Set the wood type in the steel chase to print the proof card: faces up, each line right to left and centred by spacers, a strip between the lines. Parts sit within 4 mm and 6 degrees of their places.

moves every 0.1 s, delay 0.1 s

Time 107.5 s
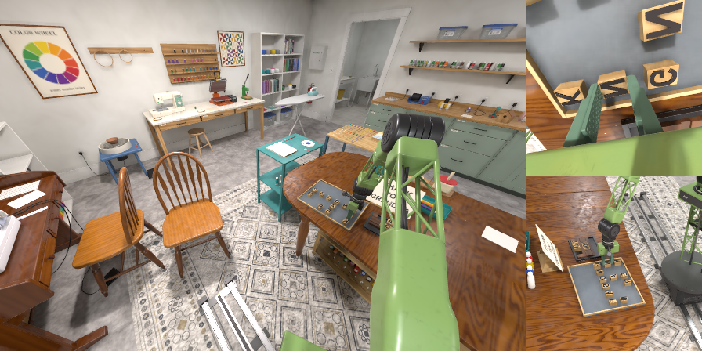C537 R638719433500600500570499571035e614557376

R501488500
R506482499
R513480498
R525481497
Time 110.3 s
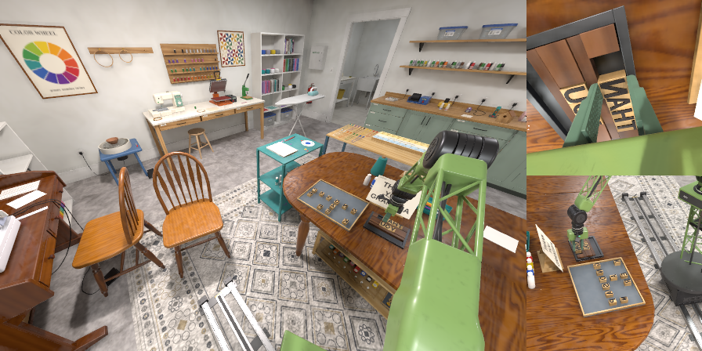C537 R690719426500600500570500571035e647567364

hold
hold
R500498500
R500493500
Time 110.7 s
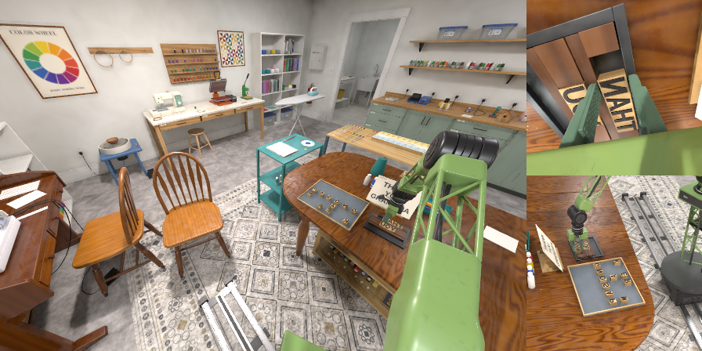C537 R690719425500600500570500571040e647568364

R499488500
R493486500
R484487499500501500503
R469489498
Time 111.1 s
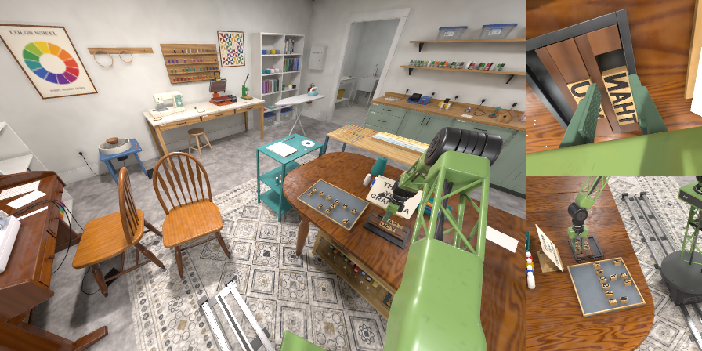C537 R688715425500600500570500571040e645564363

R457490498500501500500
R448494498499501500500
R445496497499502500500
R443498496
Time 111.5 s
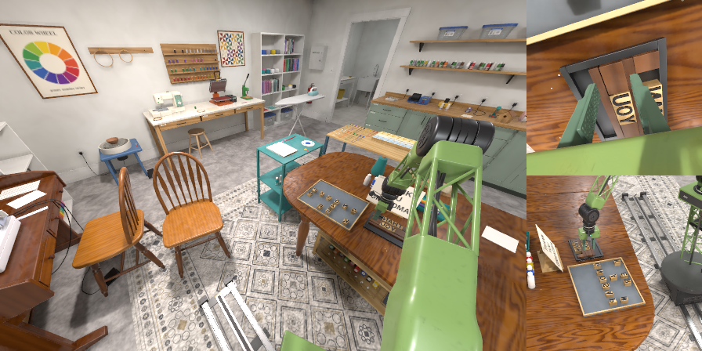C537 R669711425500600500572500570043e635556365

R443499497500502500500
R444501497
R444502497500501501500
R449503497500501501500
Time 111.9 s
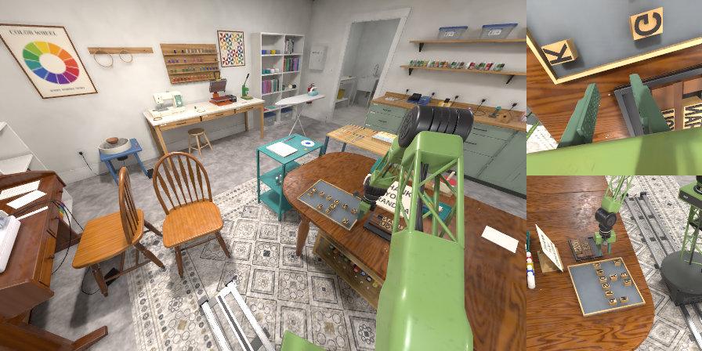C537 R645711423501600500573499568043e621550368

R457505497500502501500
R470508498
R481509499499501500500
R491506500
